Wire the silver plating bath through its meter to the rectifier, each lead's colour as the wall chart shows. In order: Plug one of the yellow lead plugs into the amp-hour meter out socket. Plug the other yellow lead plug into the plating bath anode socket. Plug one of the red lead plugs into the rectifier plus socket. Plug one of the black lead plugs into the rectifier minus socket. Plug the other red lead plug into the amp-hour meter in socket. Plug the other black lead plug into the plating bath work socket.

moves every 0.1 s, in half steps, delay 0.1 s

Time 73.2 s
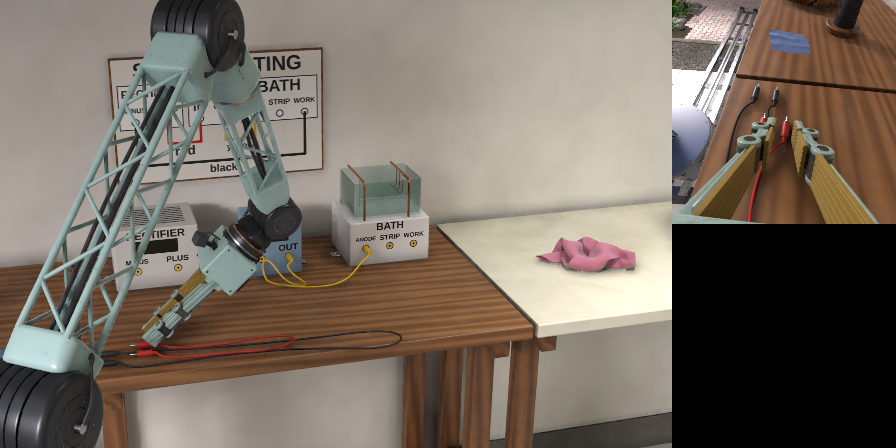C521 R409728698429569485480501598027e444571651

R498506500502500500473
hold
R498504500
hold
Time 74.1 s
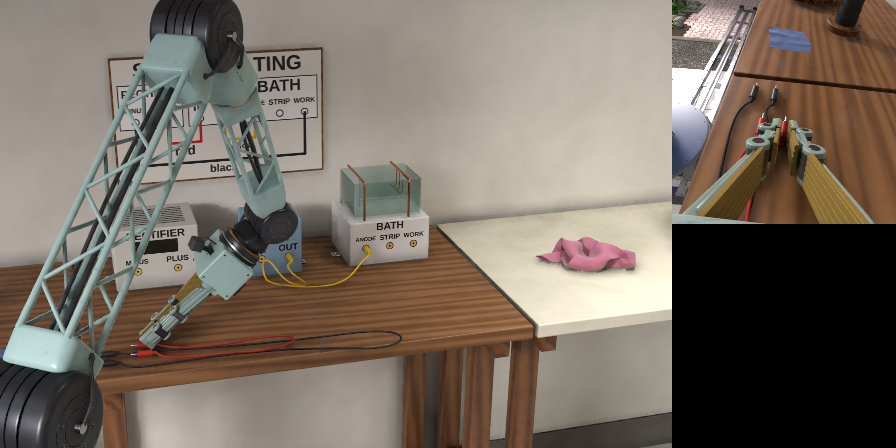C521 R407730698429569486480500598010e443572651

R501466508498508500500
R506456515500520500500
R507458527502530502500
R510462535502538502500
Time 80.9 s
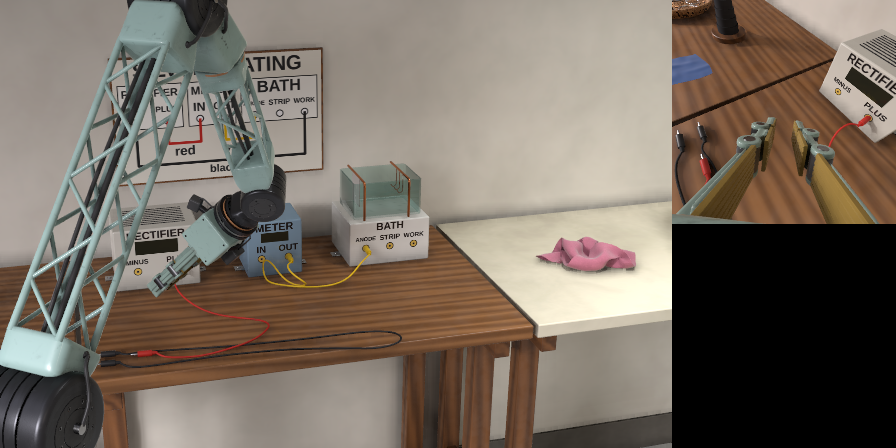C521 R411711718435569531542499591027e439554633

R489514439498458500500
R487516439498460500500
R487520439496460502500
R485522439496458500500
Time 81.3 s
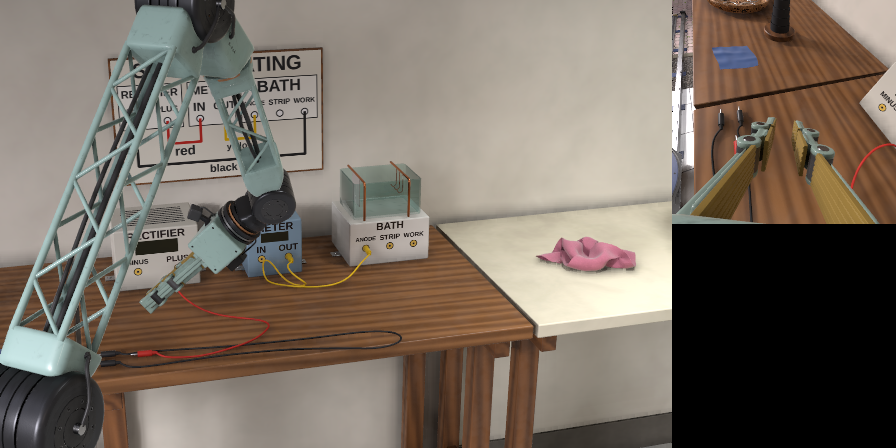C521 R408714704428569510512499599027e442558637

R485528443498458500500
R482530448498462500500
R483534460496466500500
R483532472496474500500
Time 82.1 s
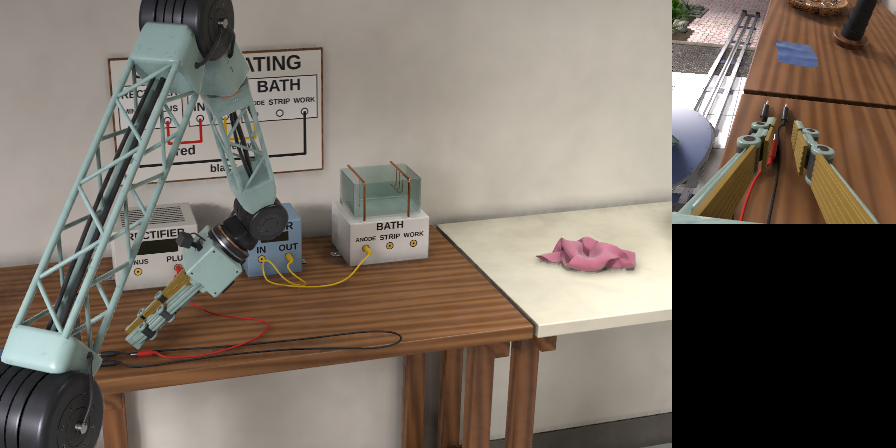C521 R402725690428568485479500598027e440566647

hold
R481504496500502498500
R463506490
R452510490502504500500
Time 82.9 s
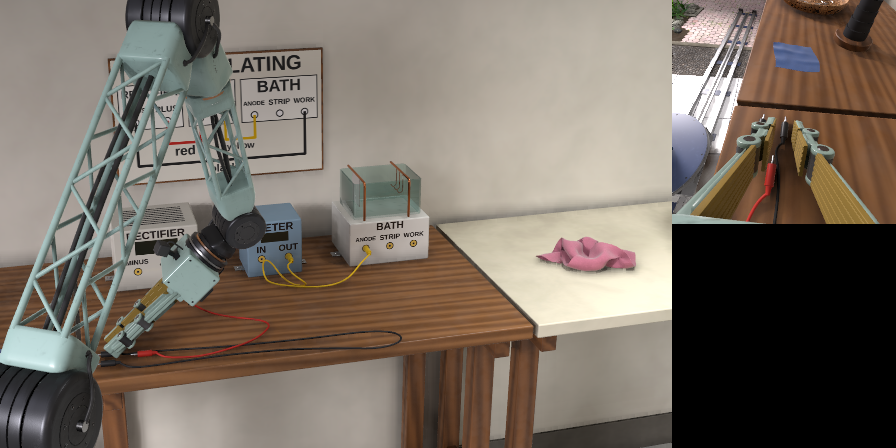C521 R391729688429569486481500598027e434566649

R498508500500500500473
R500504500
hold
hold
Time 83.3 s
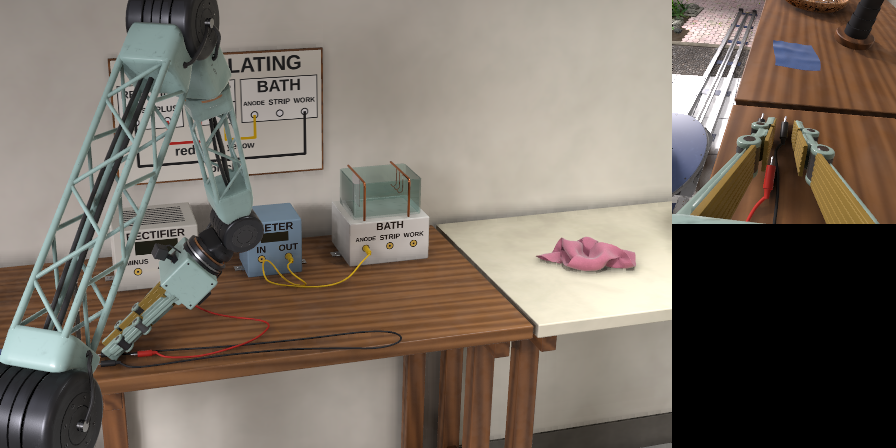C521 R391730688429569486481500598027e434566649

hold
hold
hold
R500482502500504500500
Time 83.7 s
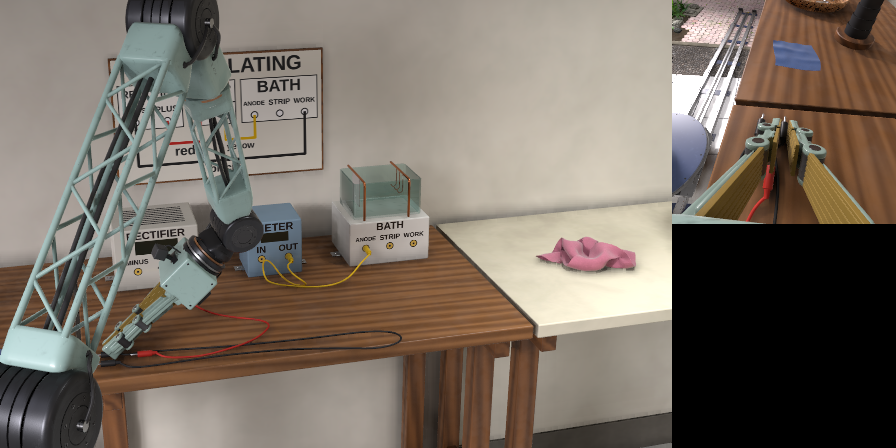C521 R391730688429569486481500598011e434566649

R501464508500508500500
R502454518500520500500
R504456532498532502500
R505462540498538502500
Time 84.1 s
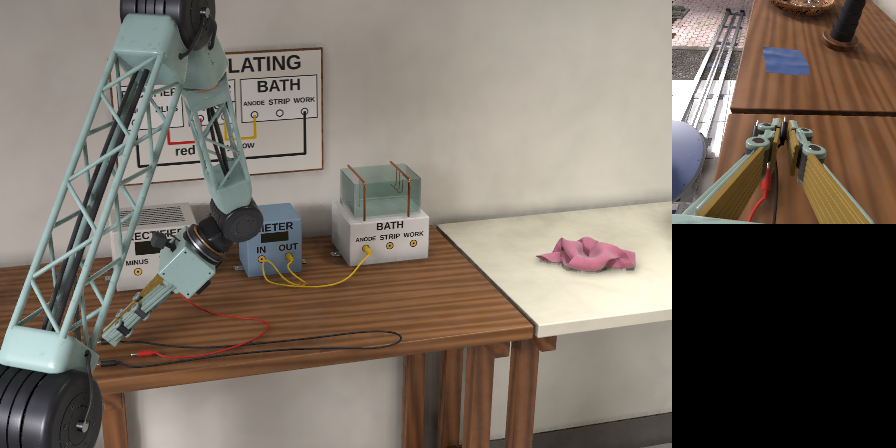C521 R391722692428569496495501600011e434560643

R506468548500538502500
R506478552500538502500
R506482554502540502500
R507488556502542502500
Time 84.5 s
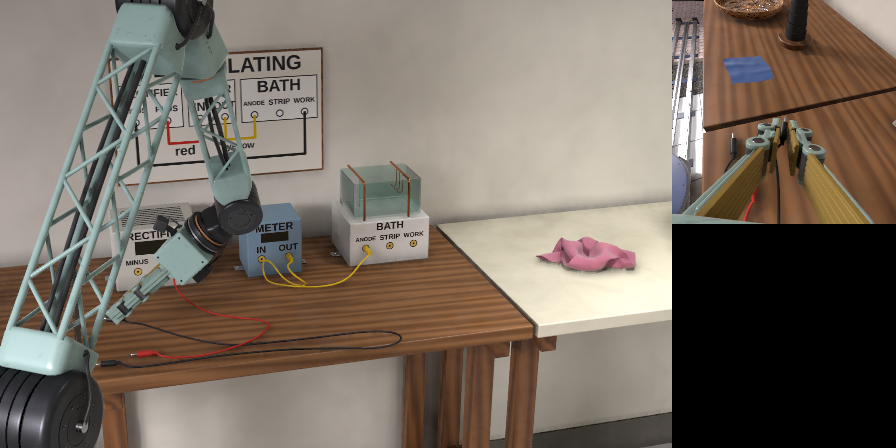C521 R392717701428569512518502598011e433556638

R507490556502542500500
R505492558500540500500
R505494558500540500500
R505498558500540500500
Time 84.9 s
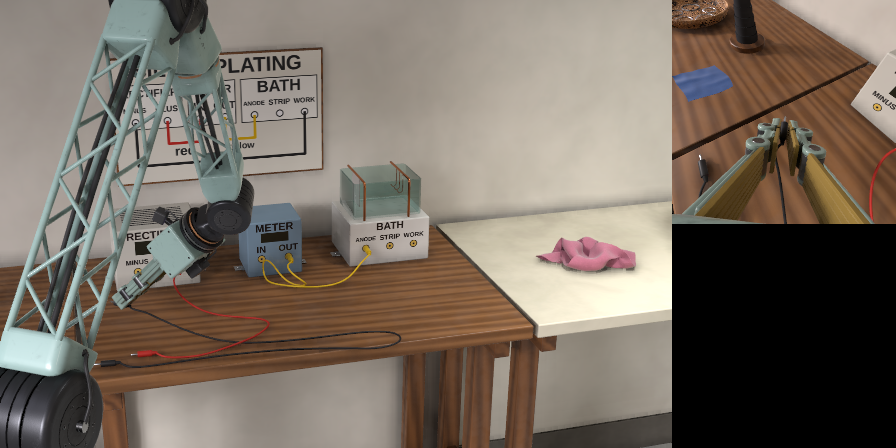C521 R393715714435568533548504587011e430552635

R503500556502540500500
R503502558502540500500
R503502558502542498500
R501504558500542498500
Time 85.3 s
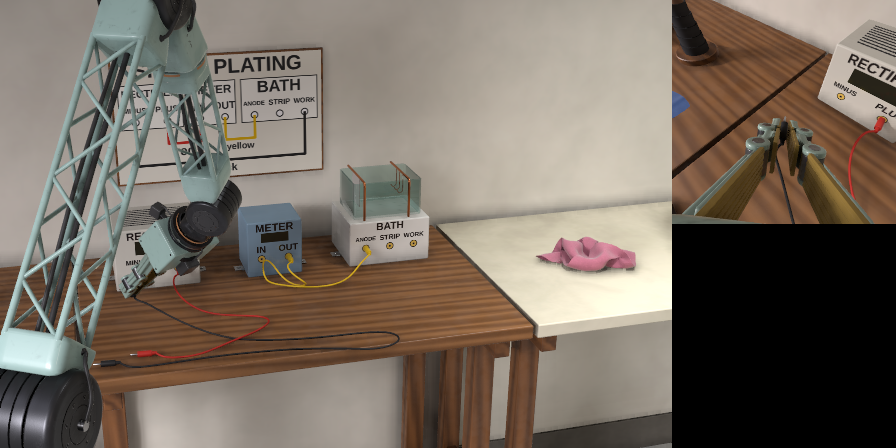C521 R394715725444568548568505573011e427552635

R499506557500542498500
R499508557502540498500
R499508557502540498500
R499510557500542498500
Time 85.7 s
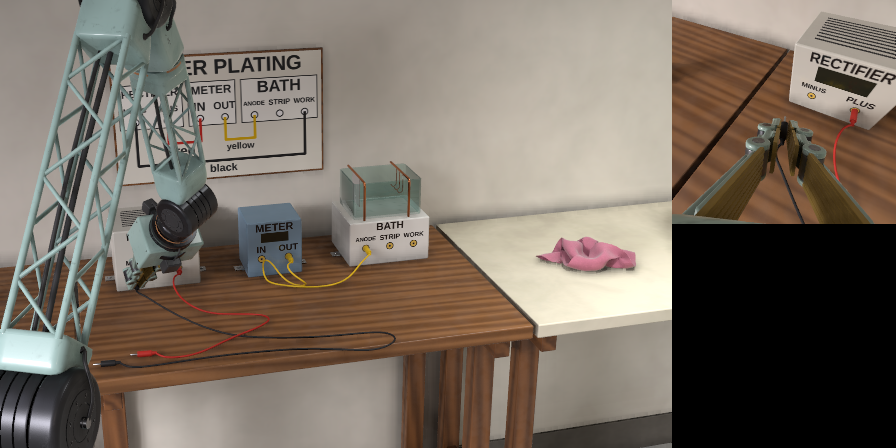C521 R394716737459568561586506551011e419551637

R494512555500540498500
R494512549502534498500
R493512545502526498500
R492510535502516498500
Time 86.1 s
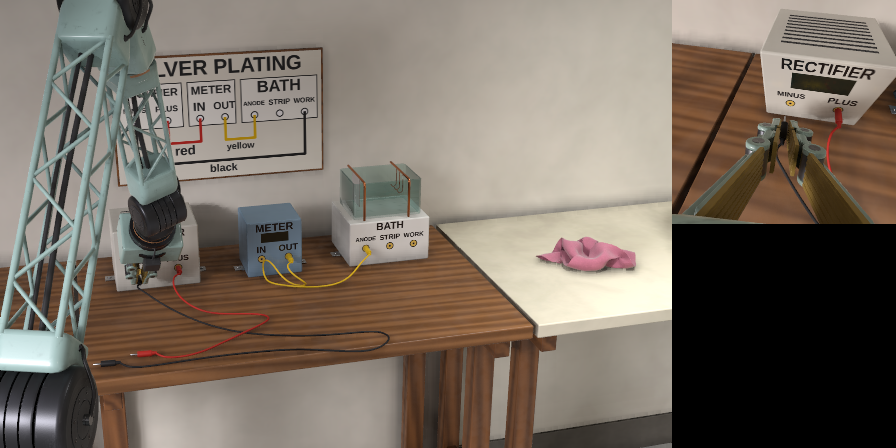C521 R393719748475569568596506528011e409553641

R491508529
R496504515
R499502506
hold
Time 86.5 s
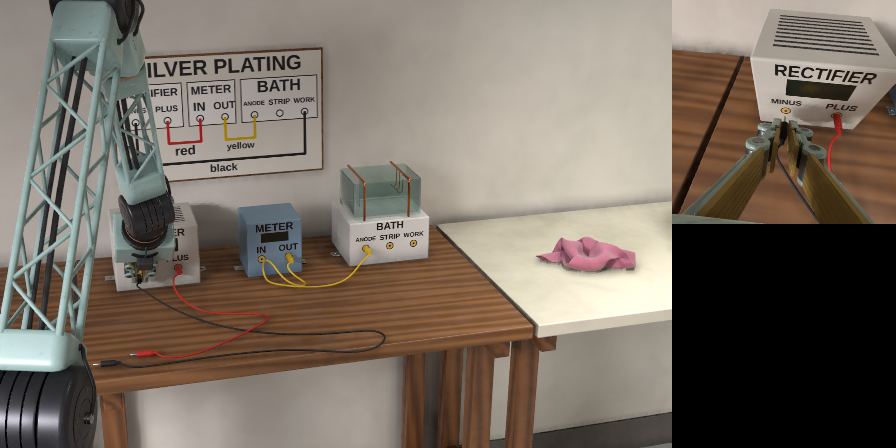C521 R392720753479569569597505524011e405555644

hold
R499502506
R497500512500498500500
R496502517
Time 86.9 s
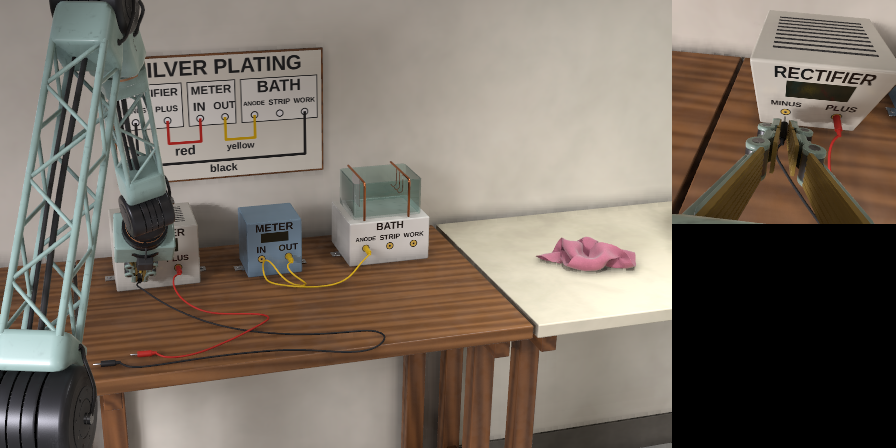C521 R392720754479568570597505524011e405556644

R496500515
R496500515
R496498517
R496498519
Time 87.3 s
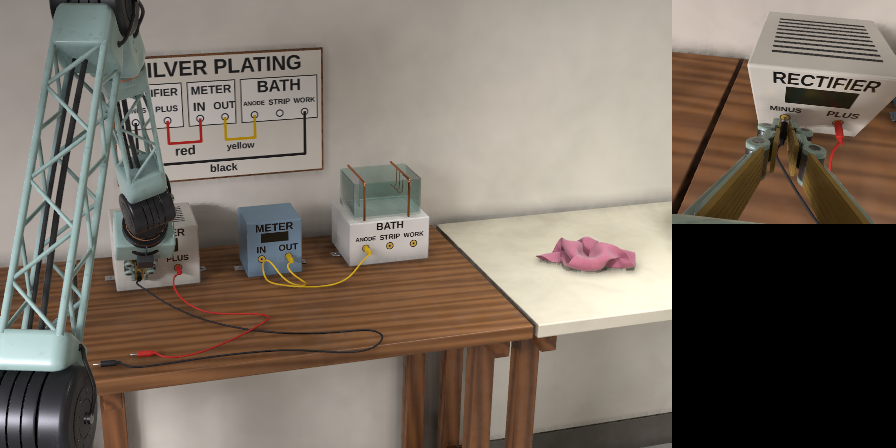C521 R391720757479569569597505525011e405557645

R494500521
R494500519
R494500521
R496500517
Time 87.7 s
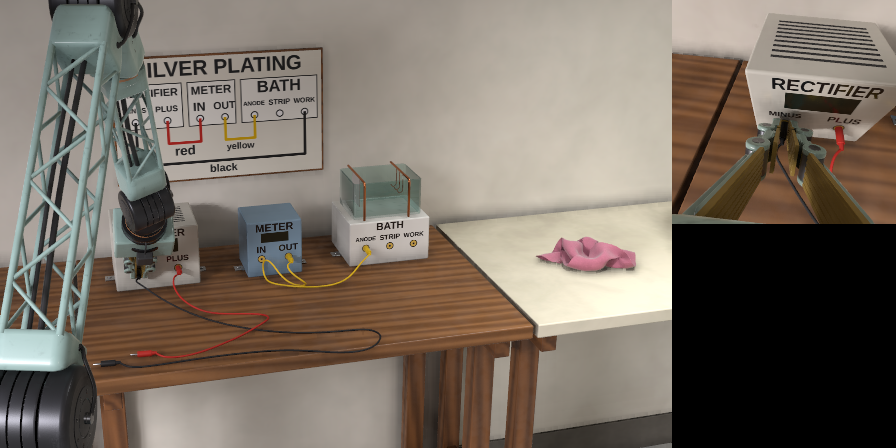C521 R390720759479569569597505525011e404557646

hold
hold
R499498506
R500498500
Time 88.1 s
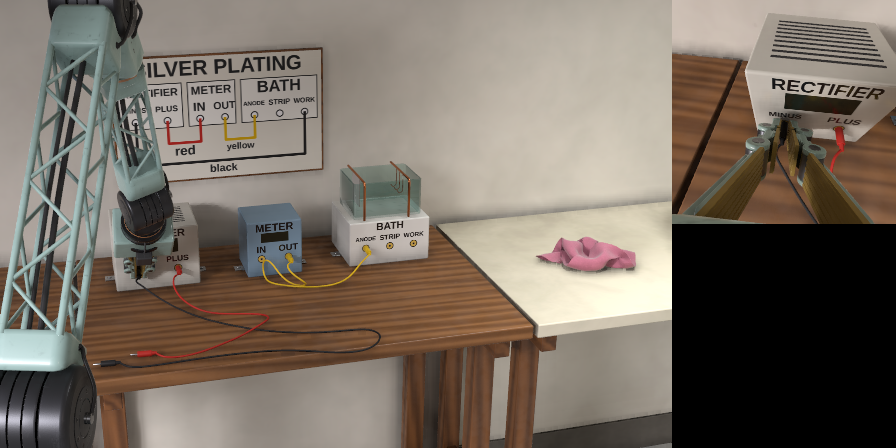C521 R390720759479570569597505524011e404557646

R500498498
hold
R500498498
hold
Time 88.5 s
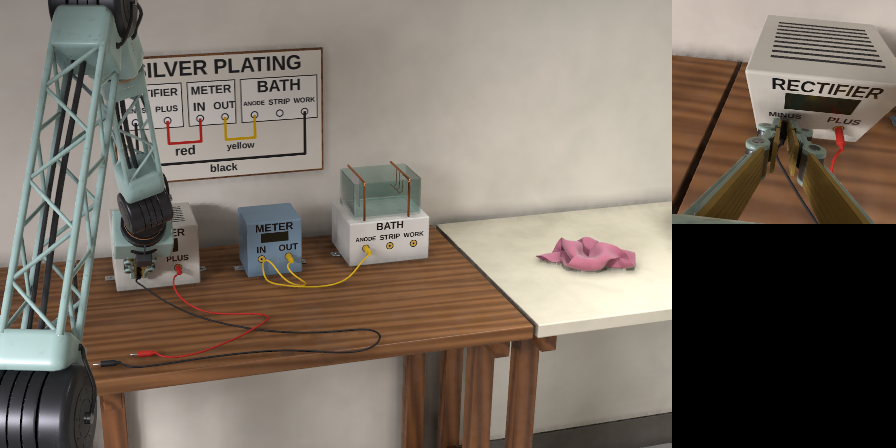C521 R390720759479569569597505524011e404558646

hold
R500500498500500500516
hold
hold
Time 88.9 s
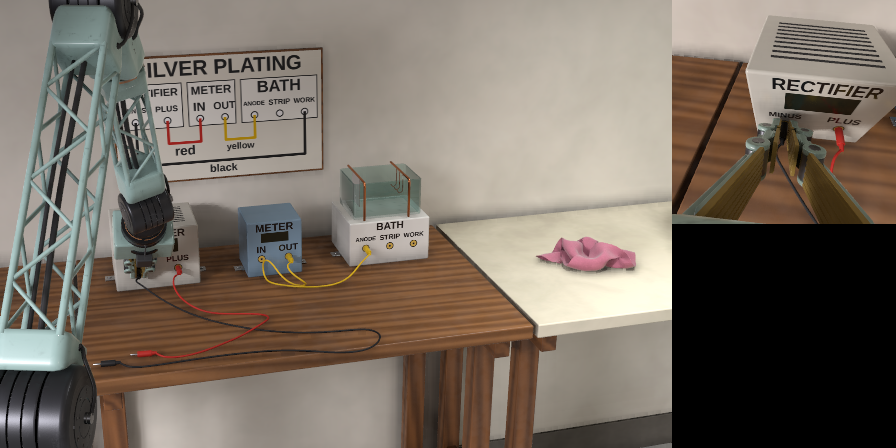C521 R390720759479568570597505525011e404558646

hold
hold
hold
R502498498
R506486483
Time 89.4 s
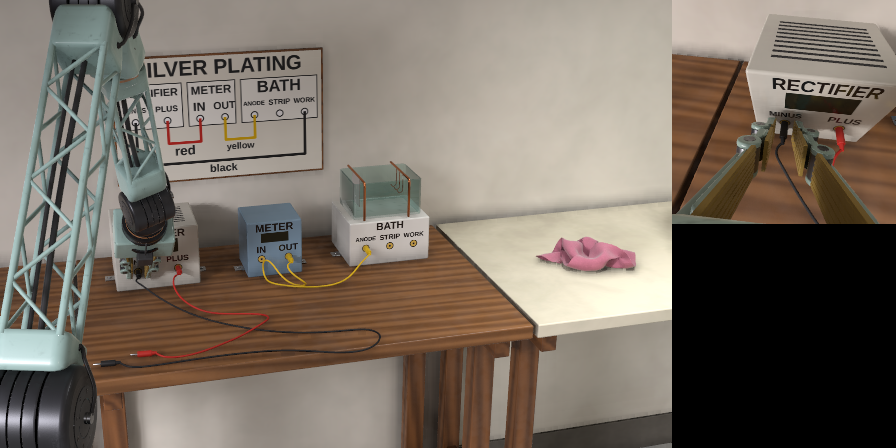C521 R390720759478569569597505525027e405557646

R512474466500498500500
R519470455502486500500
R521478453500472500500
R524482449500464500500
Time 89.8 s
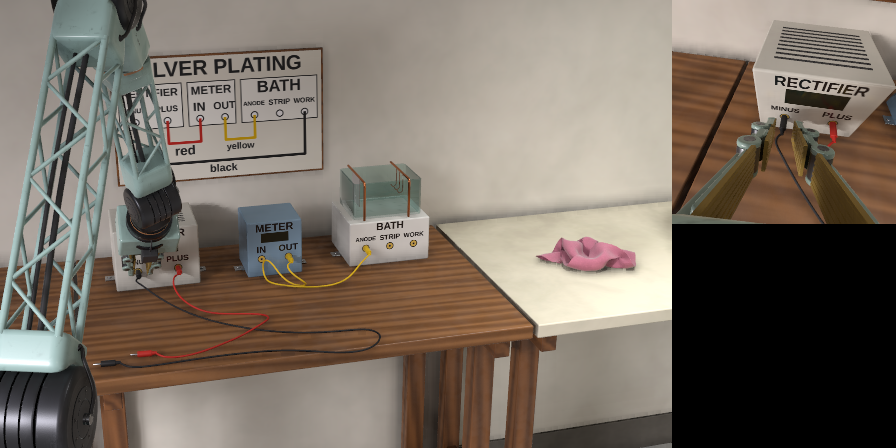C521 R393715752475568569595504531027e407553641

R526484445500460500500
R527488442500460502500
R527490442498460502500
R527494442498460500500
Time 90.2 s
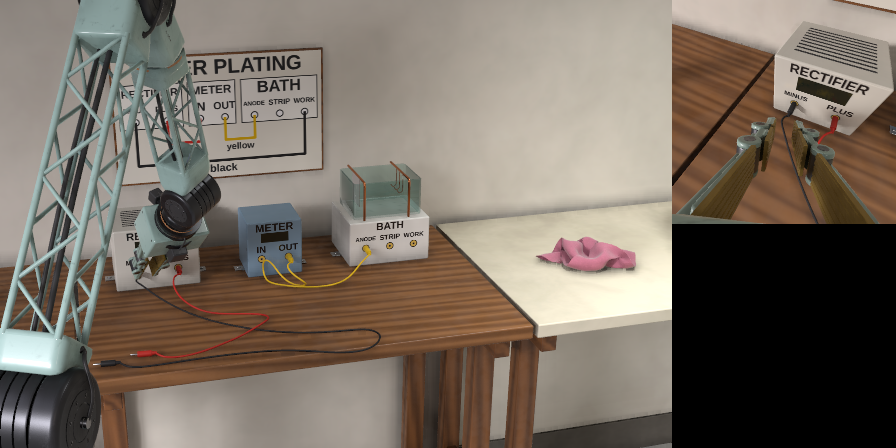C521 R399712740459568561584503554027e419551636

R529496442498458500500
R529498442498458502500
R529502442498460502500
R529504442498460500500
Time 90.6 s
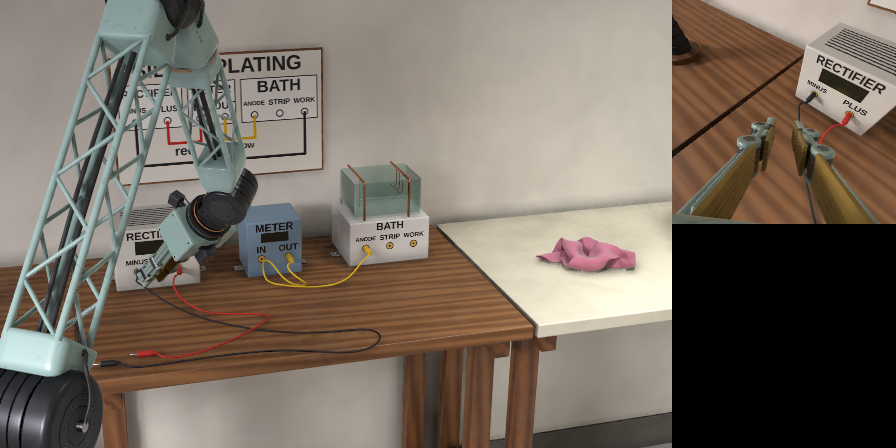C521 R406711727442568545563502577027e433551633

R531504440498460500500
R531506442498460500500
R529510442498458500500
R529512442498458500500
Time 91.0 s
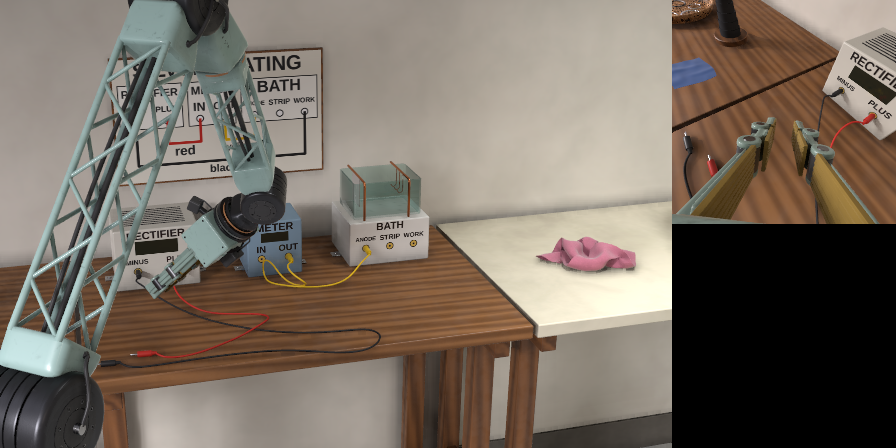C521 R412712715433568529540501592027e441554633

R529514442498460500500
R527516442498460500500
R525520443498460500500
R523524443498460500500
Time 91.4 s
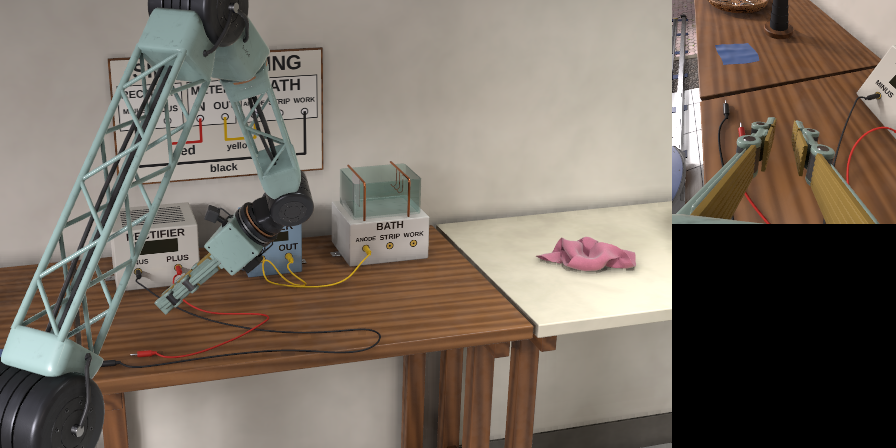C521 R418715702428568510513500599027e448559636

R522528445498460500500
R512534452498462498500
R505534461498468498500
R499534474498478498500
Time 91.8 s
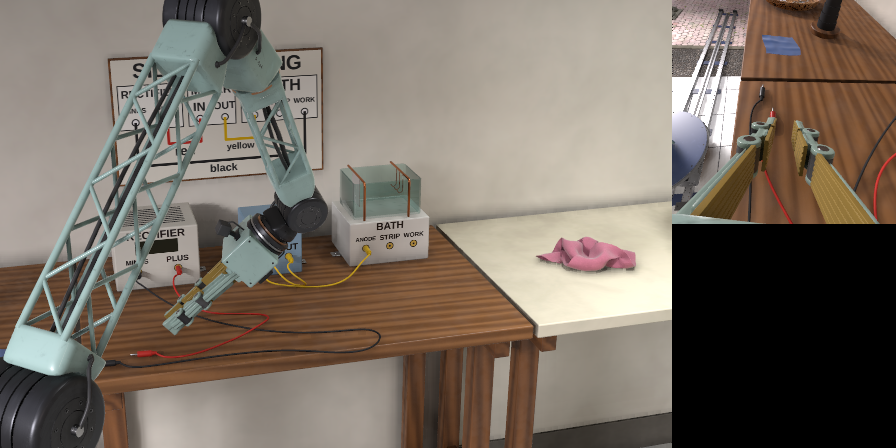C521 R421721692428569492488499599027e451565641

R494532487
R493520493
hold
hold
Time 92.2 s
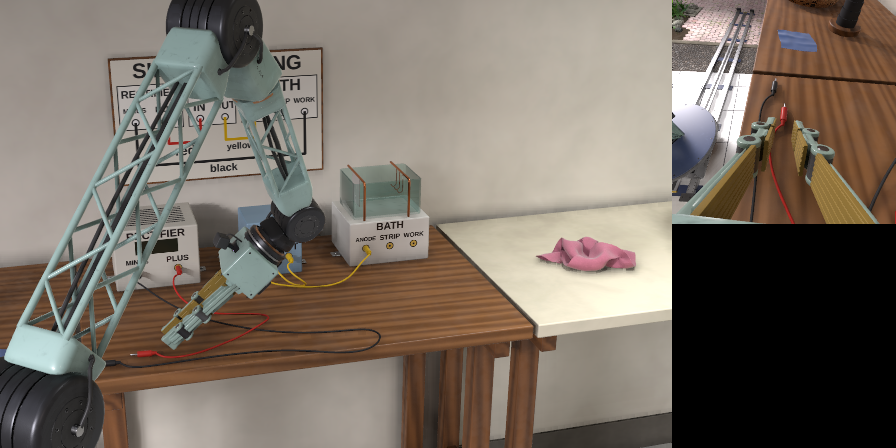C521 R420725690428568488484500599027e451568644

hold
R481502496500496500500
R463506492500494500500
R452512490500494500500
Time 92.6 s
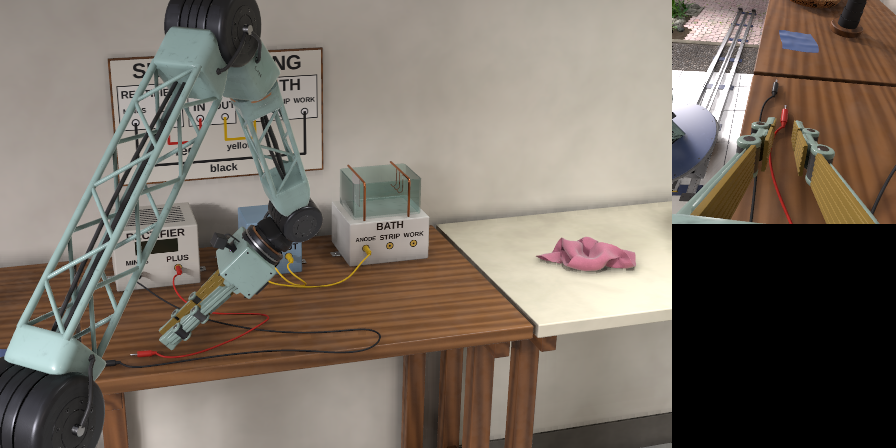C521 R416726690428569486482500598027e449568645

R457514491
R469518494500498500500
R481518494
R494514499
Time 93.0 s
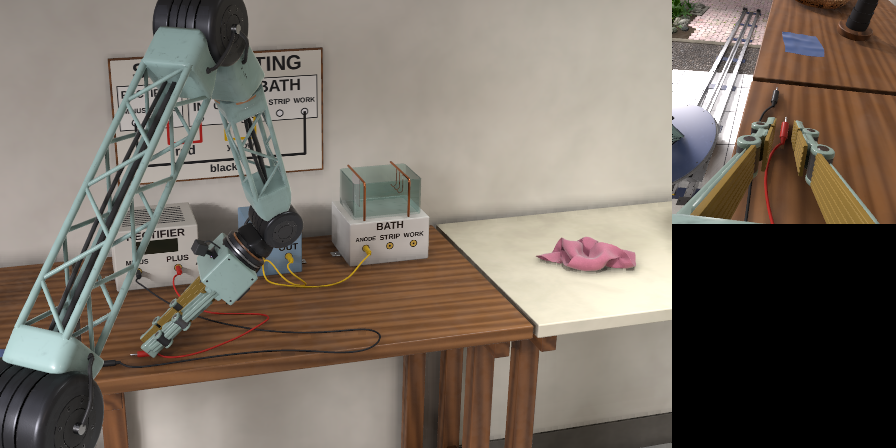C521 R409729688429569485480500598027e445569647

R500506500500500500473
R500502502
R498500500
hold
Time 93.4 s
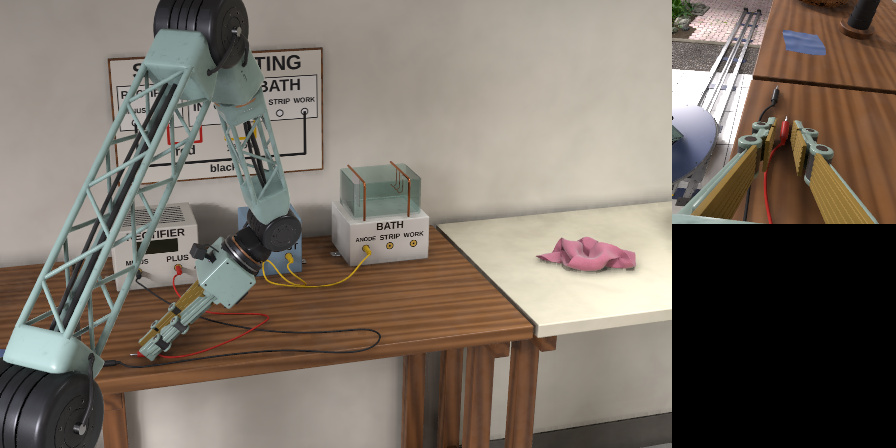C521 R409730688429569485480501598013e445569648

hold
hold
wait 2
R507480505
R514460514502504500500
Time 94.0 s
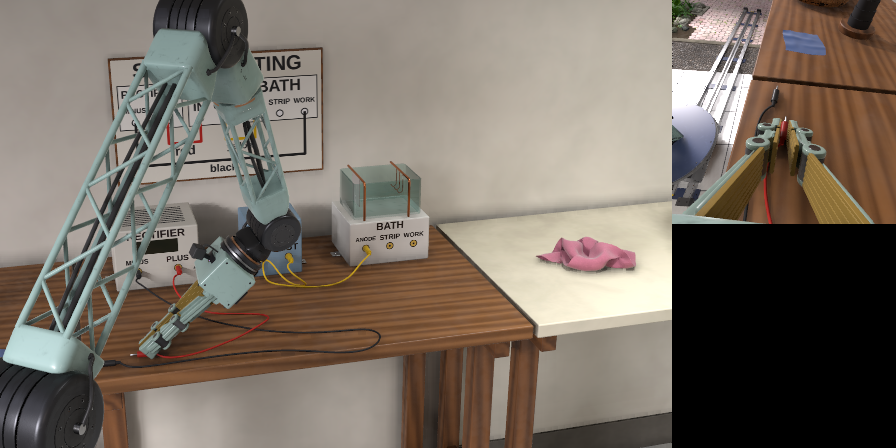C521 R409730688429569485480501598011e445568647

R528452531502518500500
R540458546500532500500
R549464557500538502500
R552472560500540502500
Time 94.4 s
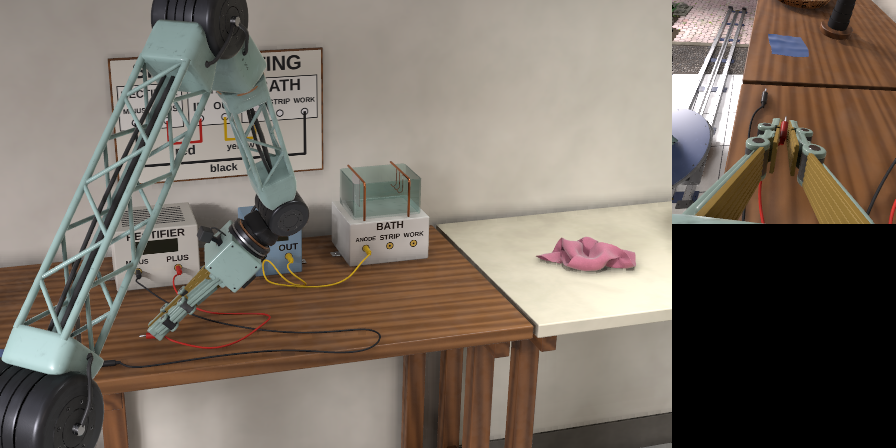C521 R414721694428569493491500600011e447564642

R554480564502542502500
R554486564502542500500
R554488564502542500500
R552492566502542500500
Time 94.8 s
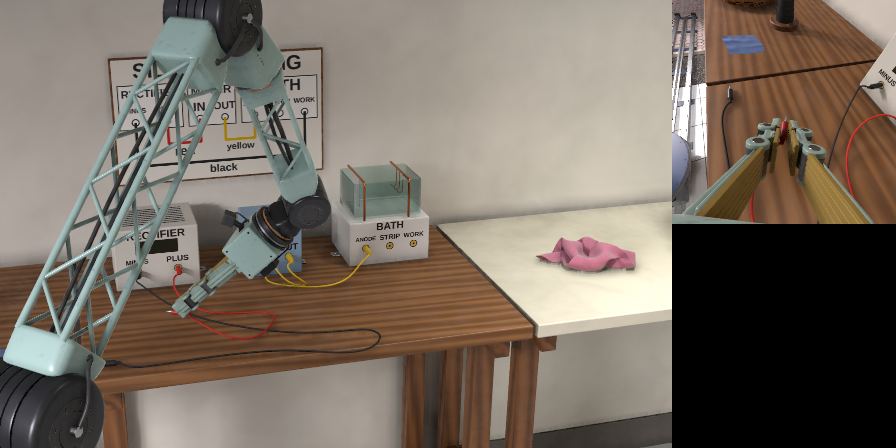C521 R425716707429569513519501598011e452562637

R552494566504540500500
R552496568504542498500
R552498568504542498500
R550498568502542498500
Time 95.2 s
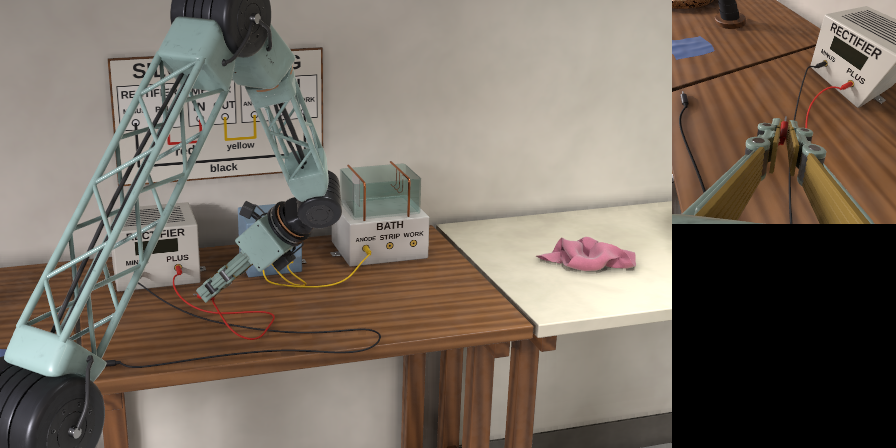C521 R438715723436569535549502587011e456562634

R549500571502542498500
R549502571502542496500
R547504573503544496500
R545506573503544496500
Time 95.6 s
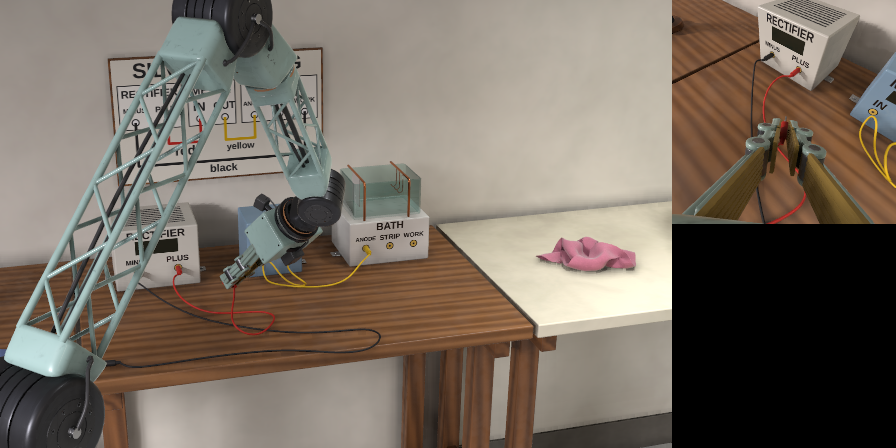C521 R447715736446569549569502573011e455562635

R543508573504544498500
R539508574502542498500
R535512576502542496500
R529514577502542496500
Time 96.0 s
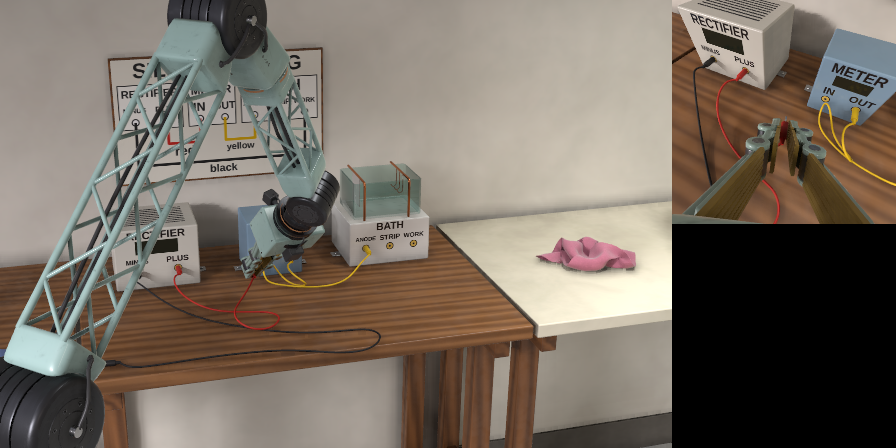C521 R456716752462569562586502550011e453563638

R521516572503534496500
R512514563503524496500
R503512546
R498510532
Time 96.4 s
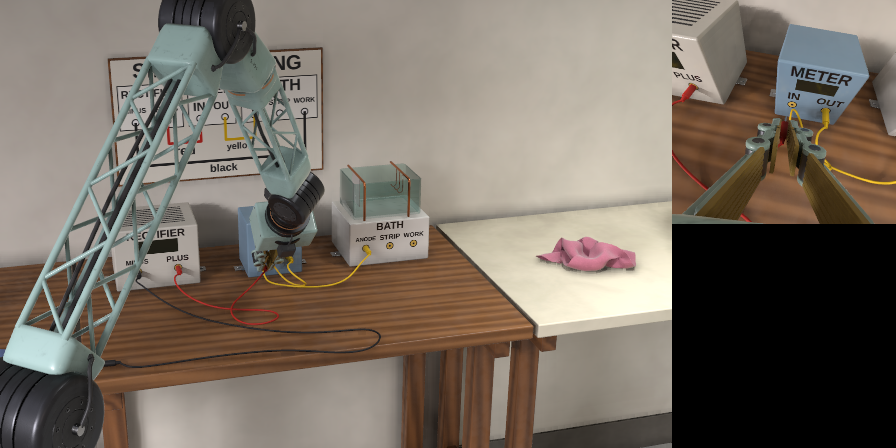C521 R460719767478569569595501530011e448567644

R498504516
R497502506500502500500
hold
hold
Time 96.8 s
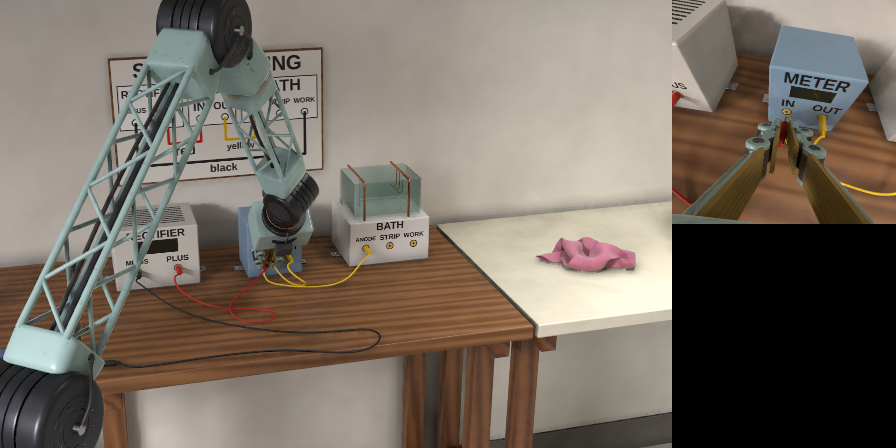C521 R460720771480569570596500527011e447568647

R498502504
R497500508
R497502512500502500500
R497500512
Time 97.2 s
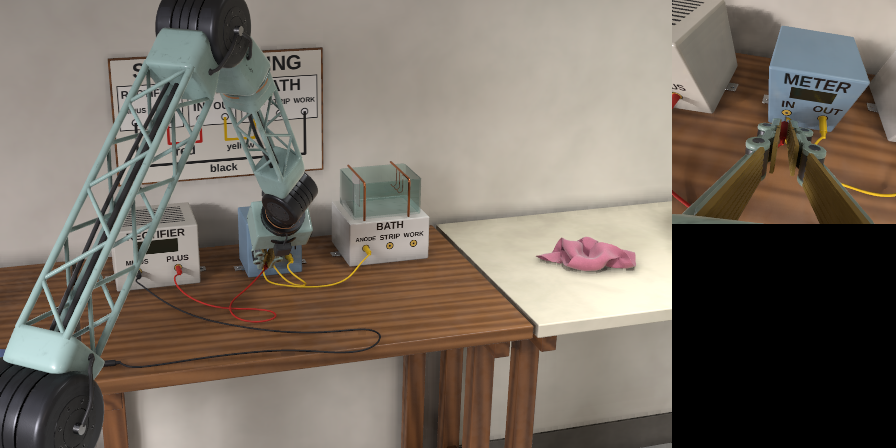C521 R460720772480569570596500527011e446569647

R497500512
R497498512
R497498512
R497500512
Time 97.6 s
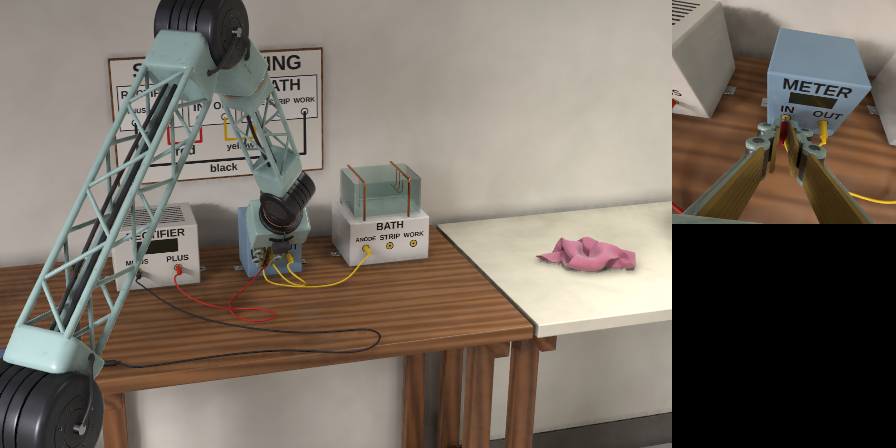C521 R459720774481569570596500527011e446570648

R498500514
R496500517
R496500519
R496500521
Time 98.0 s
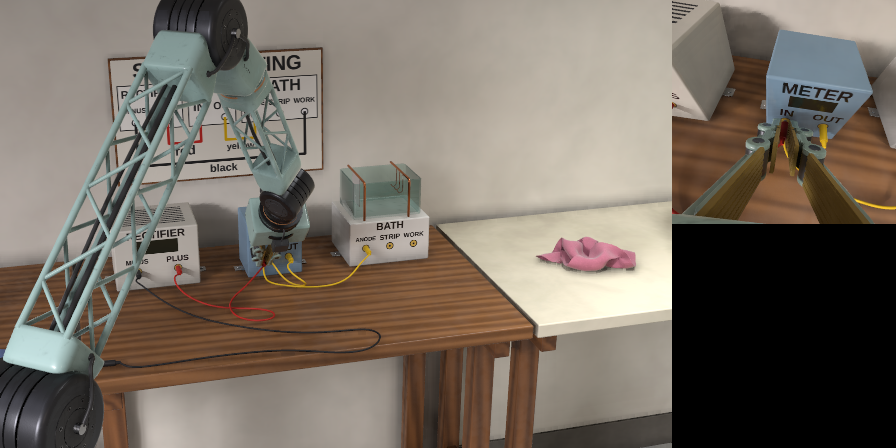C521 R459720776481570569596500527011e445570649

hold
hold
R498500504
R500500498
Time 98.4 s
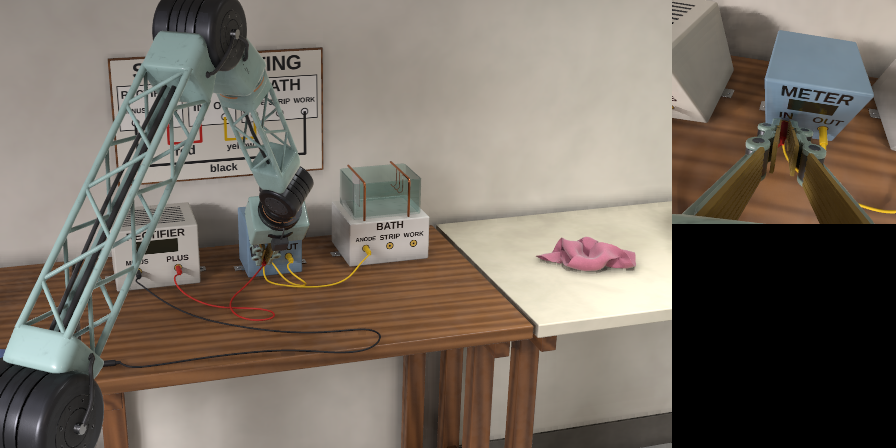C521 R459720777481570569596500526011e445571650

R500500496
hold
hold
R500500498500498500516
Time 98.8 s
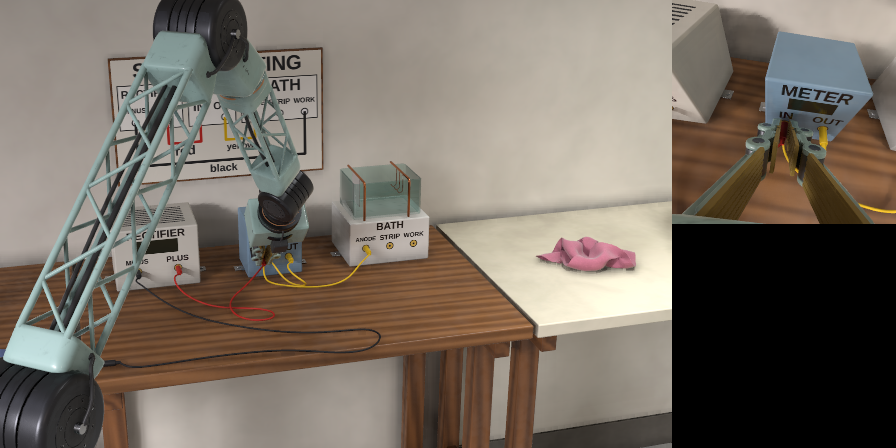C521 R459720777481569570597500526011e445570649

hold
hold
hold
hold
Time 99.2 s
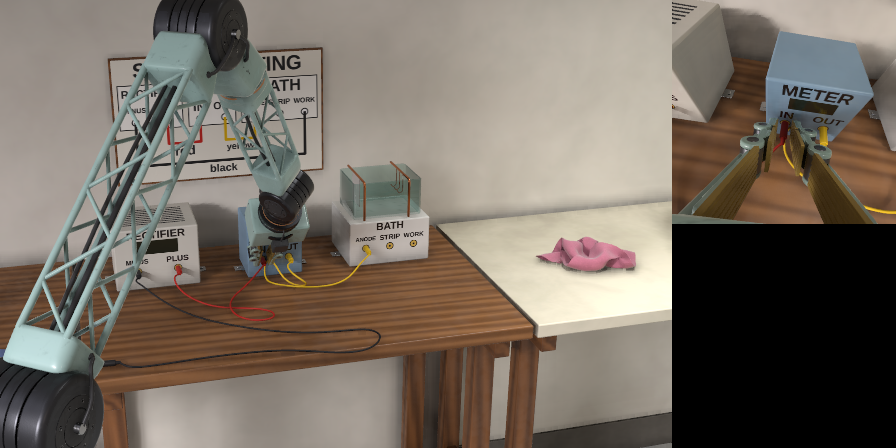C521 R458720777481569570596500527027e445570649

hold
R501494490
R501480472
R494470446500494500500
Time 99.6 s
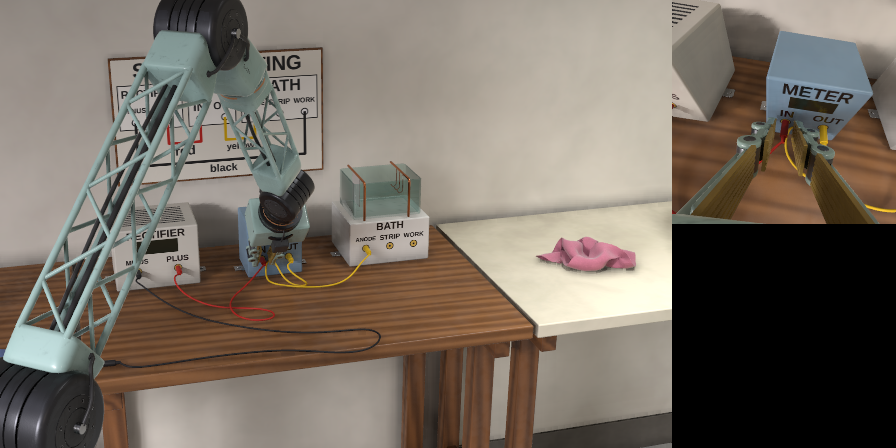C521 R459720775481569570596500527027e445570649

R483468427500480500500
R474474415498470500500
R465480413498462502500
R462486414498458502500
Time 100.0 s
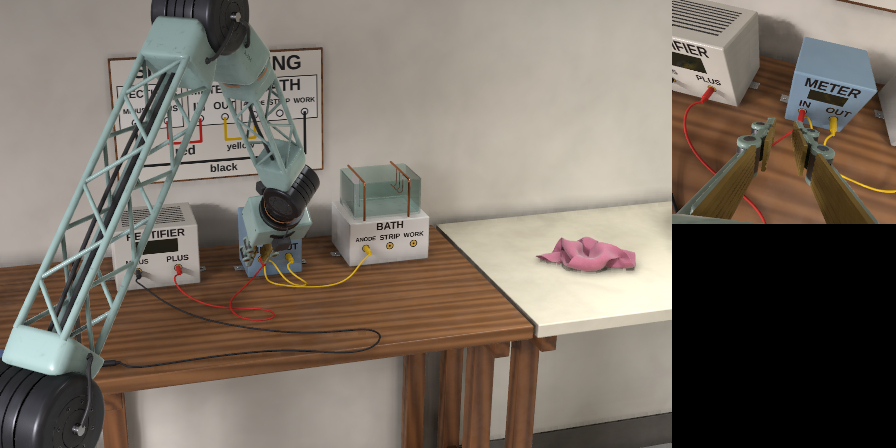C521 R455713760472568567592499540027e446562640

R460492414496458502500
R456492415496458502500
R454496415496456502500
R452500417496456502500
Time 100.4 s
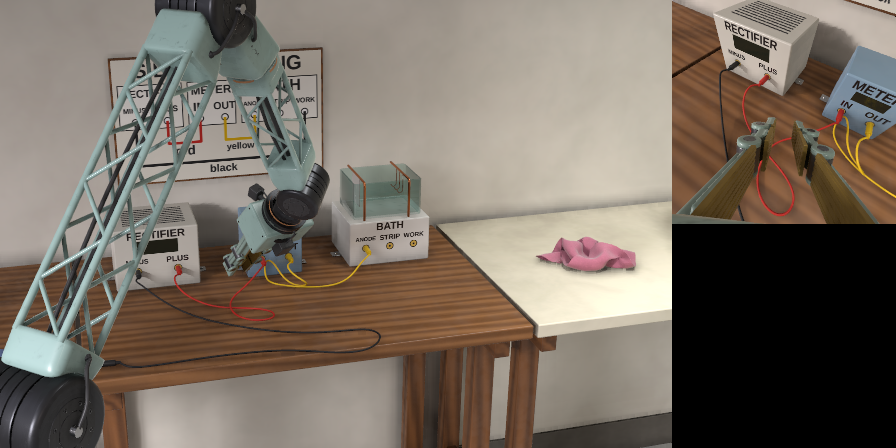C521 R445711740453569555575498566027e450557632

R452500417497456504500
R450504417497456504500
R450506417496456502500
R450506419496458502500
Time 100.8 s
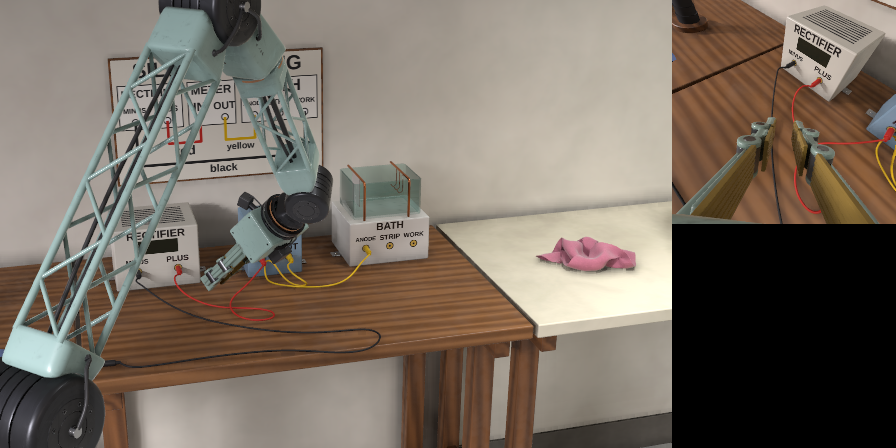C521 R436711724441569542556498583027e451557631

R448508420496458502500
R448510420496456502500
R446512420496456502500
R446516422496456502500
